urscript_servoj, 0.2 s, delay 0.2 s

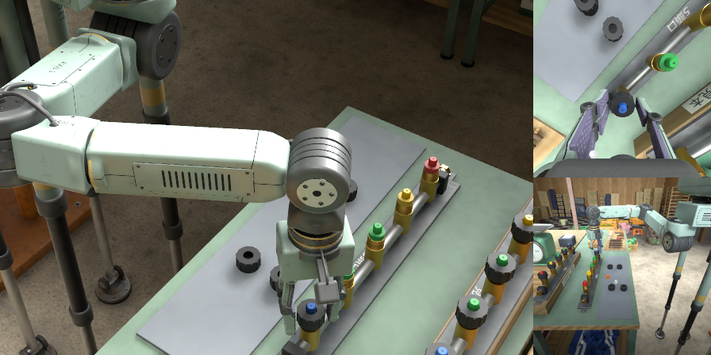R joints 77 104 -85 105 -75 91 76, 671 -185 93, 0 0 -100, 73 69 0, 44. Torso joints 613. Camera 985 -719 916, -42 59 -69, 82 58 0
servoj([1.3368, 1.8181, -1.4837, 1.8318, -1.3074, 1.5905, 1.3200])
rq_move(161)
set_torso([0.613])

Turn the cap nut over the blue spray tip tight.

servoj([1.3281, 1.7424, -1.4304, 1.8341, -1.3672, 1.6619, 0.4502])
